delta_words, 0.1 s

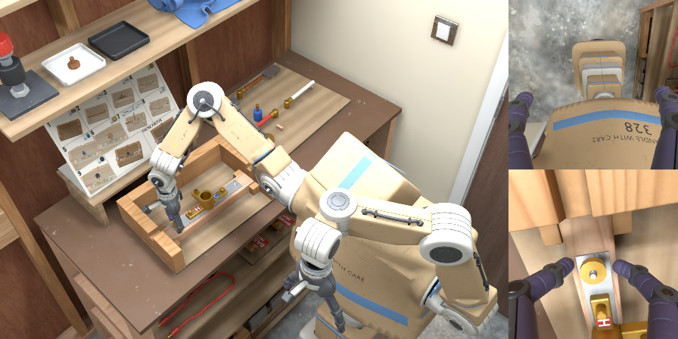R -310 1374 1038, 0 100 0, -51 0 86, 41, tips 0 -29 146, 0 29 147. L 81 1051 569, 0 100 0, -71 0 71, 126, tips 0 75 146, 0 -74 147. Base. Camera 1446, -3 74 68, 100 4 0

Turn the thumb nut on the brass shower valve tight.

R right 1 away 1 ccw 1t500500500i500501500 L right 0 B500500500
